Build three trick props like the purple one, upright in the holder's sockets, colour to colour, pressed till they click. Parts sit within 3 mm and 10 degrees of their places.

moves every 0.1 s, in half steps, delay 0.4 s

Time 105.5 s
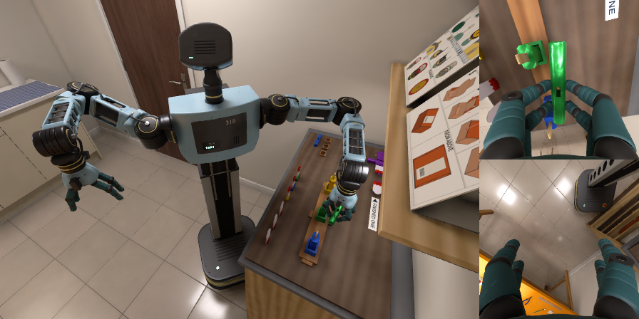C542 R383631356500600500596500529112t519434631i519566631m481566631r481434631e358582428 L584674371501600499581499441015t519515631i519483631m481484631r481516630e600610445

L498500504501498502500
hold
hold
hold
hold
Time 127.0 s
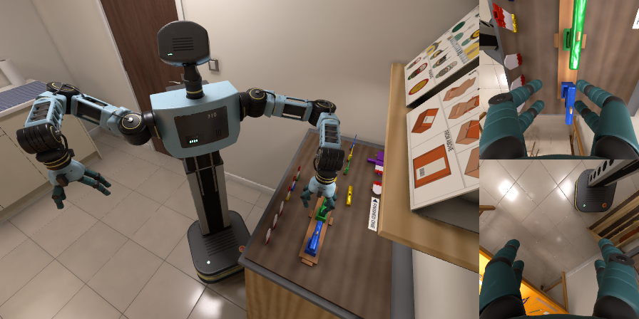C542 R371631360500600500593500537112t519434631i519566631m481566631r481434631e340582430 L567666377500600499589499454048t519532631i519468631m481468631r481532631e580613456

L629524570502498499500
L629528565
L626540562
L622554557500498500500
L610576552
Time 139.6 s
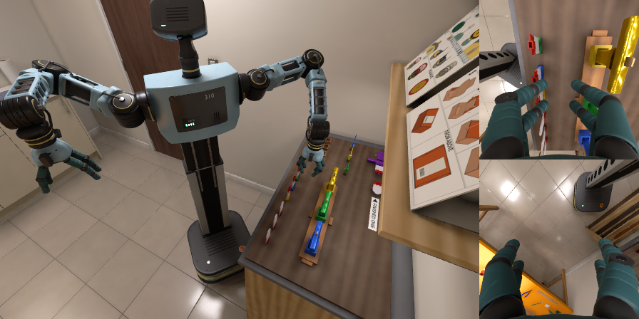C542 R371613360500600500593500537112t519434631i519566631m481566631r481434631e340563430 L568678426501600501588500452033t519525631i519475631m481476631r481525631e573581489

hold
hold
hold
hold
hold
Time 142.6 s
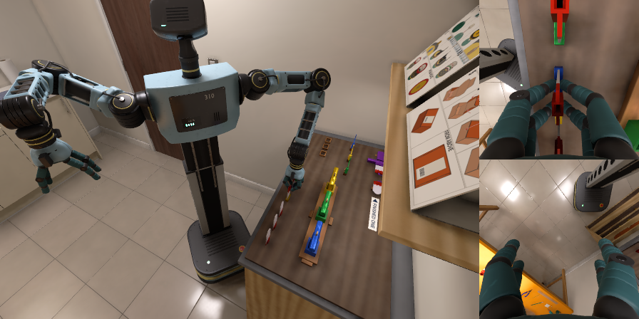C542 R371613360500600500593500537112t519434631i519566631m481566631r481434631e340563429 L557703427500600500588500452000t519506631i519491631m481494631r481506631e577594477

L502384485e480456547
L505380466i500543459
R498500501 L508390445
L512418420
L517448395
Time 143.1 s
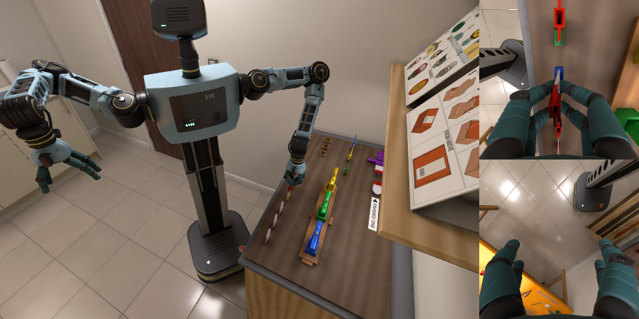C542 R371613360500600500593500537112t519434631i519566631m481566631r481434631e340563429 L557690427500600500588500452000t519505629i519493630m481495630r481504630e575586484

L519480377
L520502362
L515512356
L508510355
L495496355e500546370
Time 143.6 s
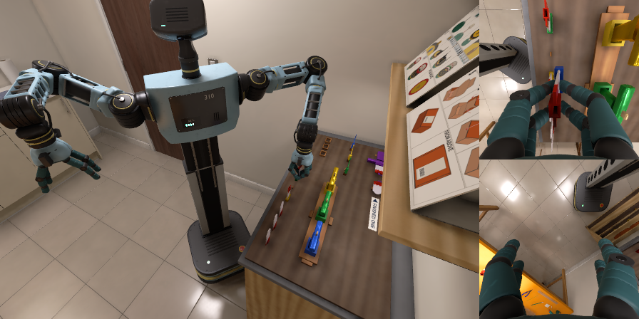C542 R371613360500600500593500537112t519434631i519566631m481566631r481434631e340564429 L560672412500600500588500452000t519505629i519493630m481495630r481504630e577589478

L486482357e490534370
L479472358e480524368
L473470361
L474472368t500471478
L475478381
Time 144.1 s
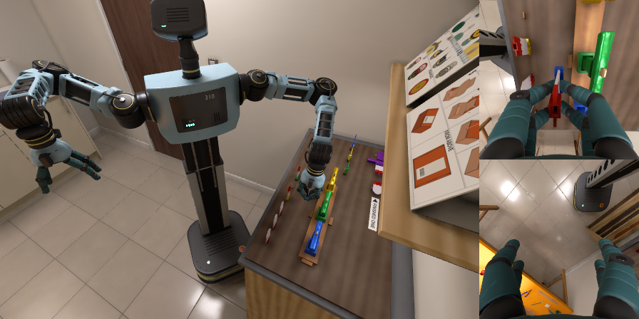C542 R371613360500600500593500537112t519434631i519566631m481566631r481434631e340563429 L562673383499600501588501452000t519505629i519493630m481495630r481504630e579601452

L482488407
L487496437
L493500468
L498502489
hold
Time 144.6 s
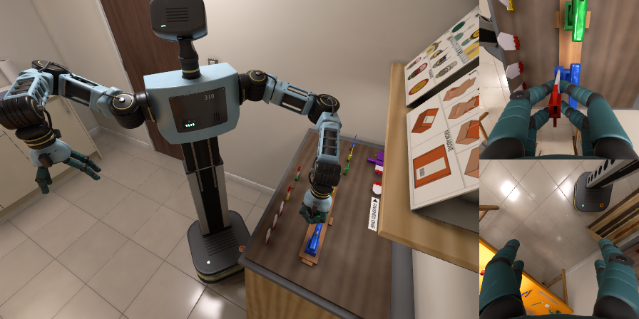C542 R371613360500600500593500537112t519434631i519566631m481566631r481434631e340563430 L557668355500600501588501452000t519505629i519493630m481495630r481504630e572604427

L501500502497500500500
hold
hold
L501500502
L507500499
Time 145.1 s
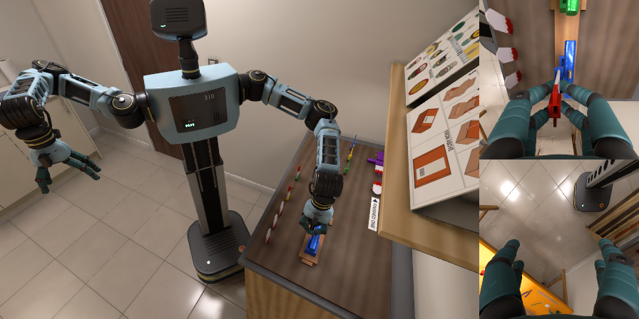C542 R371613360500600500593500537112t519434631i519566631m481566631r481434631e340563430 L556668348500600500588500452000t519505629i519493630m481495630r481504630e570604423

L511500498501500502500
L513498497501500504500
L514500495t500471479i500543458
L514500495501500504500
L514502495
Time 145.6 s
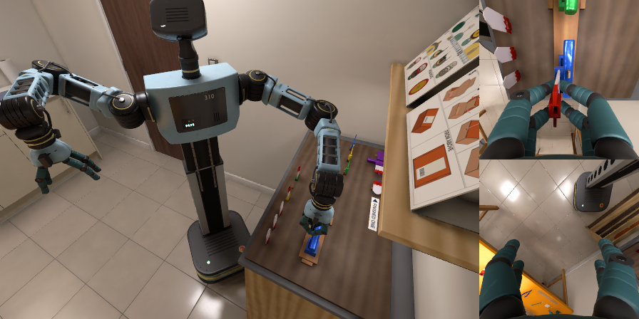C542 R371613360500600500593500537112t519434631i519566631m481566631r481434631e340563430 L556668348500600500588500452000t519505629i519493630m481495630r481504630e570604423

L513502497
L511506498500500503500
L510508499
L507510499500500503500
L503512500
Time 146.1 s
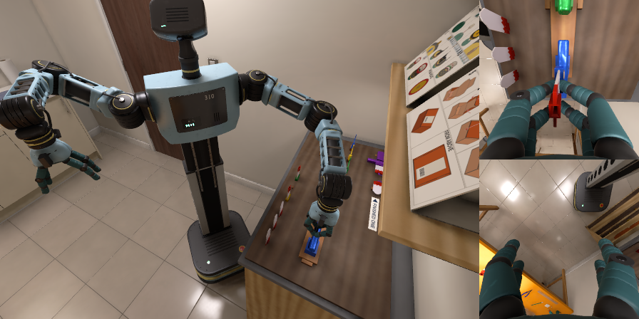C542 R371613360500600500593500537112t519434631i519566631m481566631r481434631e340563430 L559668346497600501588503452000t519505629i519493630m481495630r481504630e569604422

L501512502
L500512503
L501512502500500500500
L501512502
L501512502
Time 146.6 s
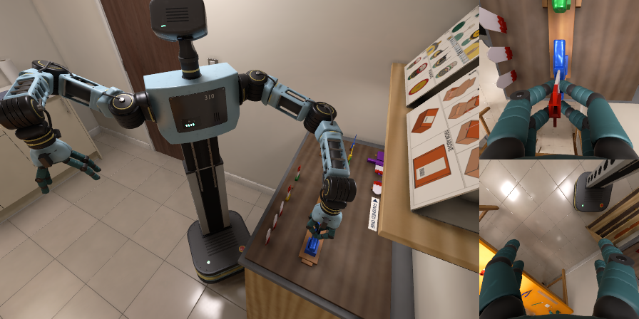C542 R371613360500600500593500537112t519434631i519566631m481566631r481434631e340563430 L560670346495600501588504452000t519505629i519493630m481495630r481504630e568605421

L500512503
L500512503
L500512503
L500512503
L500516503
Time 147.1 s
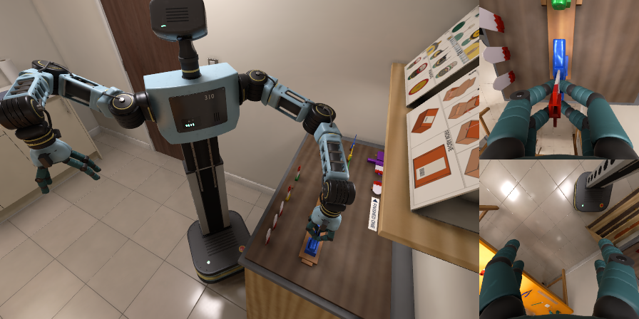C542 R371613360500600500593500537112t519434631i519566631m481566631r481434631e340563430 L561673346495600501588505452000t519505629i519493630m481495630r481504630e568606421

L501520502
L503522503
L503526503t500470477i500542460
L503530503
L504530502
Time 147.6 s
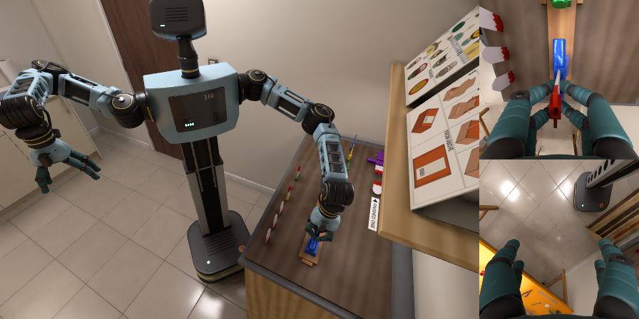C542 R370613360500600500593500537112t519434631i519566631m481566631r481434631e340563429 L560674346496600501588504452000t519505629i519493630m481495630r481504630e567606420

hold
L504528502
L504504499
hold
hold
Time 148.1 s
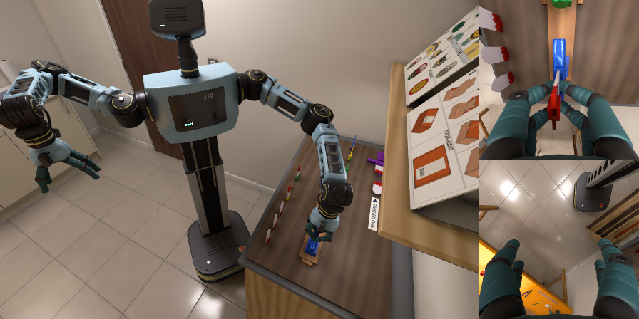C542 R370613361500600500593500537112t519434631i519566631m481566631r481434631e340563429 L560674346496600502588504452000t519504628i519492629m481495630r481504630e567607420

hold
hold
hold
hold
L501506502500500500500
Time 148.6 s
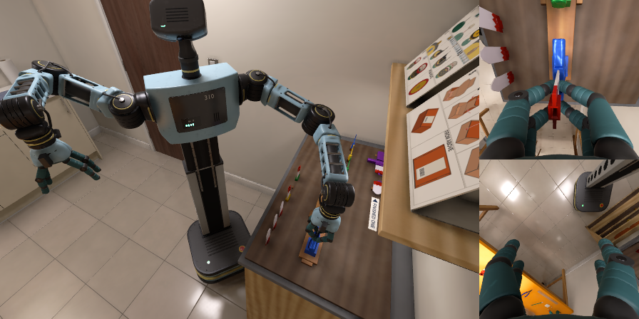C542 R371613360500600500593500537112t519434631i519566631m481566631r481434631e340563429 L561674345496600502588505452000t519504628i519492629m481495630r481504630e567607420

L501506504t500481489i500530480m500529479r500471479
L501504504t500497498i500506497m500506497r500494497
L501498504498500501500t500502500i500498500m500498500r500502500
L501488504t500504500i500496500m500496500r500504500
L501468504t500508500i500492500m500491500r500509500
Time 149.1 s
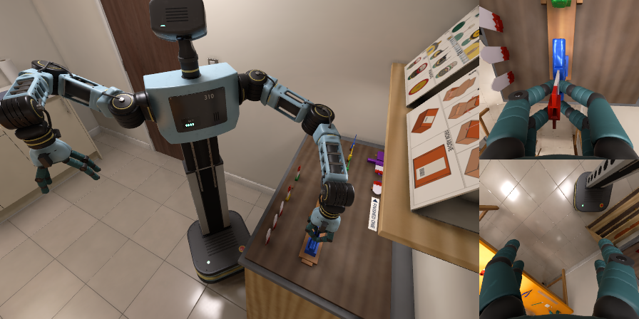C542 R371613360500600500593500537112t519434631i519566631m481566631r481434631e340563429 L560674346496600502588505452000t519504628i519492629m481495630r481505630e567607420

L500440503t500519502i500482501m500484501r500516501
L500418503t500516502i500486501m500485501r500515501
L500412503i500492501m500489501r500511501
L501422507m500494500r500506500
L503442516
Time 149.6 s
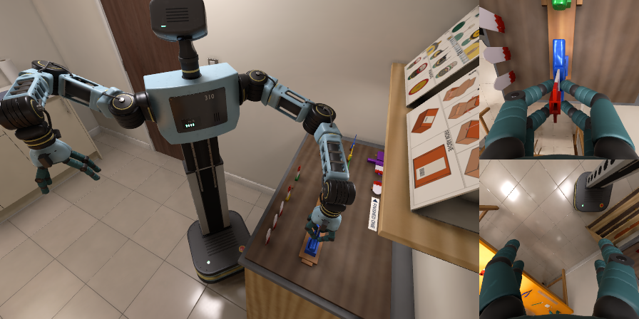C542 R371613360500600500593500537112t519434631i519566631m481566631r481434631e340563430 L561670346495600501588505452014t519514629i519484630m481487630r481513630e568605421

L509460535
L516474563
L524484594i500499500
L527496618502500499500
L526508632
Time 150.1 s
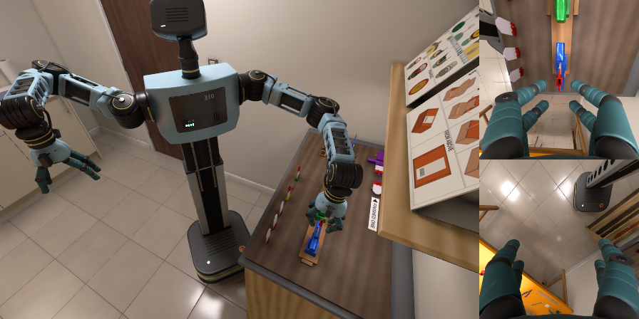C542 R371613360500600500593500537112t519434631i519566631m481566631r481434631e340563430 L561655348495600501588505452033t519524631i519475631m481475631r481524631e571600424

L521522636502500499500
L514536634
L506552631502500499500
L500562628
L495568624502500499500
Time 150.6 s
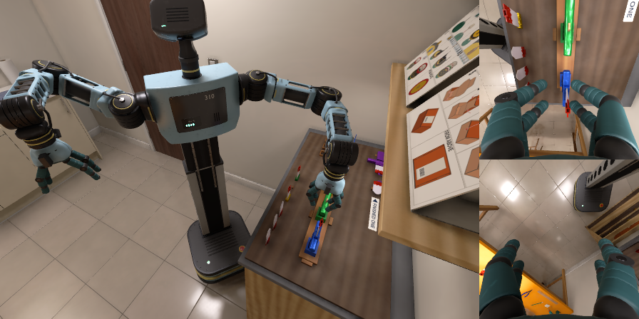C542 R371613360500600500593500537112t519434631i519566631m481566631r481434631e340563430 L566655370497600501588503452033t519524631i519475631m481475631r481525631e579598446

L492568624
L491566626499500498500
L495562627
L496554629
L499550632502500499500
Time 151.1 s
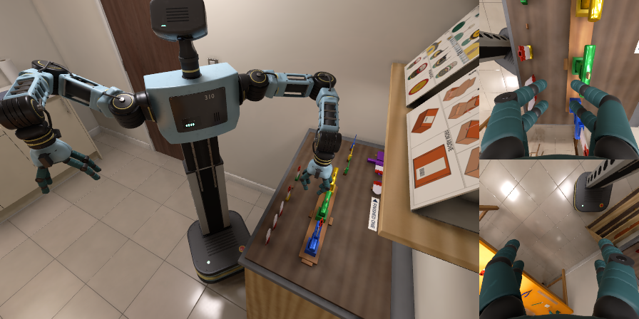C542 R371613360500600500593500537112t519434631i519566631m481566631r481434631e340563429 L567667396498600501588502452034t519524631i519475631m481475631r481525631e579593469

L500544633502500499500e463446576
L502542629
L501538619
L501534603
L501528577502500499500
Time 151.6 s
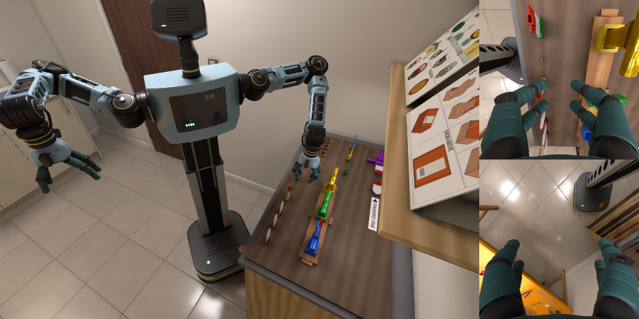C542 R371613360500600500593500537112t519434631i519566631m481566631r481434631e340563429 L566679423499600500588501452034t519524631i519475631m481475631r481525631e574582487

L503520548
L501512523
L502504509500500500500
hold
hold
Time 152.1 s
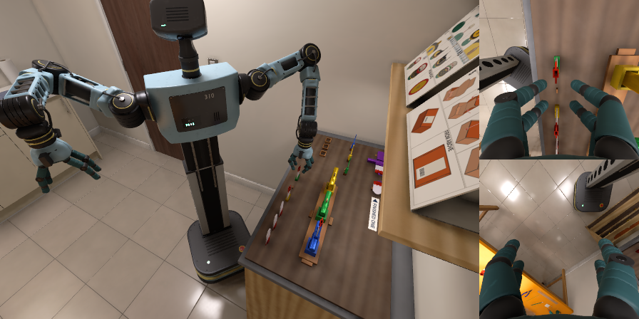C542 R371613360500600500593500537112t519434631i519566631m481566631r481434631e340563429 L566686443500600500588500452034t519524631i519475631m481475631r481525631e568575495

hold
L497522500t500496500i500505500m500505500r500495500
L496546498
L494570500t500496500m500505500r500495500
L497578500t500496500i500505500m500505500r500495500
L497572500t500496500i500505500m500505500r500495500
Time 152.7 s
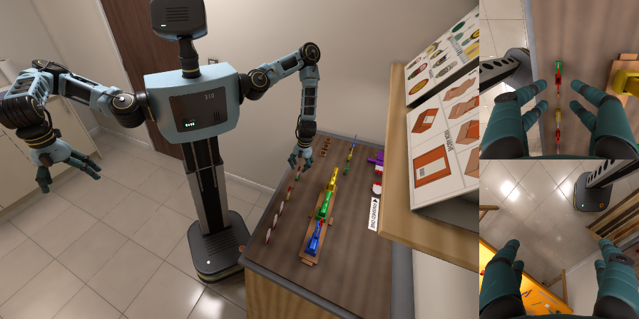C542 R371613360500600500593500537112t519434631i519566631m481566631r481434631e340563429 L567686444500600500588500452034t519524631i519475631m481475631r481525631e568575495

L500558500t500496500m500505500r500495500
L500534500t500496500i500505500m500505500r500495500
Lt500496500i500505500m500505500r500495500
Lt500496500m500505500r500495500
Lt500496500i500505500m500505500r500495500
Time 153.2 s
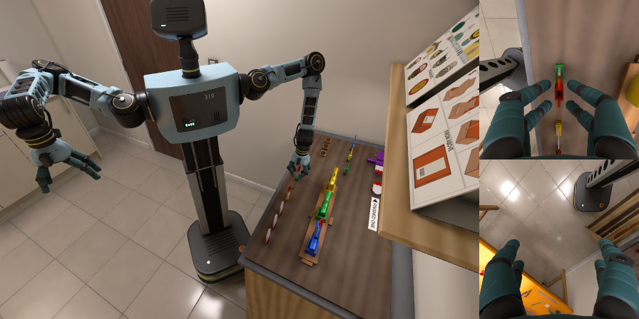C542 R371613360500600500593500537112t519434631i519566631m481566631r481434631e340563429 L566700444500600500588500452020t519518631i519482631m481483631r481517631e574584487

Lt500496500i500505500m500505500r500495500
Lt500496500m500505500r500495500
Lt500496500i500505500m500505500r500495500
L500498500t500496500i500505500m500504500r500496500
L500488500t500496500i500505500
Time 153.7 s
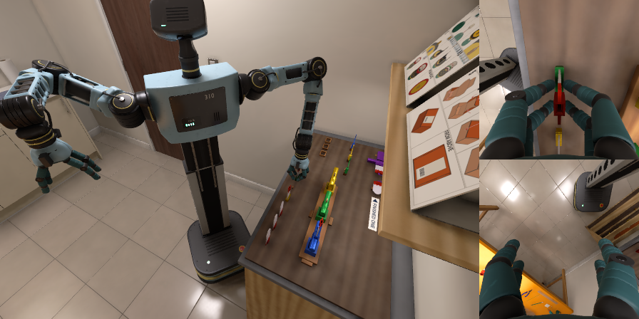C542 R371613360500600500593500537112t519434631i519566631m481566631r481434631e340563429 L566703444500600500588500452008t519512631i519488631m481489631r481510631e574585486

L498476501t500488494i500518490m500519489r500481489
L498458501t500477485i500535473m500535473r500464473
L500444497t500469475i500544456m500544456r500456456
L504432480t500470477i500543458
L510426460
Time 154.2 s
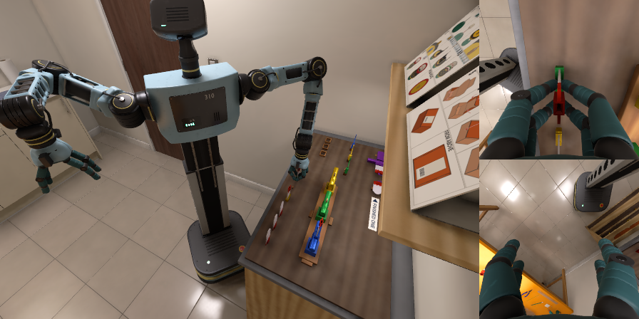C542 R371613360500600500593500537112t519434631i519566631m481566631r481434631e340563429 L566702444500600500588500452000t519508631i519492632m481493632r481507632e574584487

L517426429
L523430402
L526440381
L525450371
L521458367
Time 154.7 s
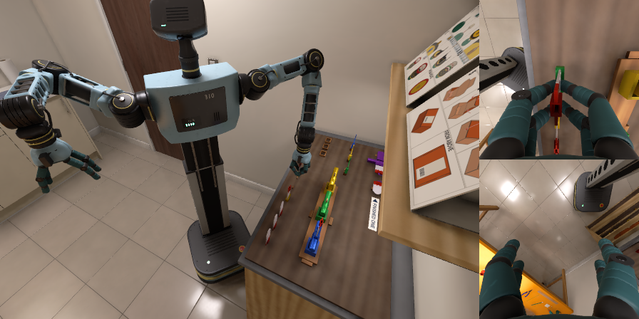C542 R371613360500600500593500537112t519434631i519566631m481566631r481434631e340563429 L567690440500600500588500452000t519506629i519494630m481496630r481504630e571578491

L518460367
L516454366
L512450372
L512448383
L509454399e511526421
